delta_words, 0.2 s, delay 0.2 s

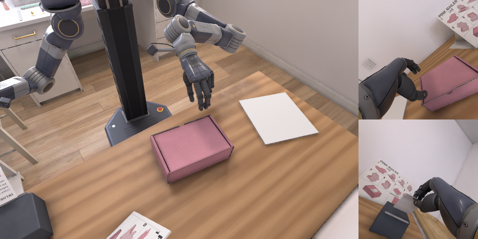R -477 468 228, 49 50 -72, 28 -87 -41, 0, tips 15 42 123, 24 52 125, 6 53 124, -10 43 56, -22 42 51. L 67 466 456, 18 91 -38, -38 42 82, 60, tips 15 -10 124, 23 -84 125, 6 -84 125, -10 -40 66, -22 -39 60. Base. Camera 639, 2 77 63, 100 -2 0

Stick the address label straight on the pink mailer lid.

R left 3 up 6 away 5 tipaway 0t503510496i498493497m500494497r500500500l500500500 L close 1t500500500i500500500m499500500r500500500l500500499 B500500500
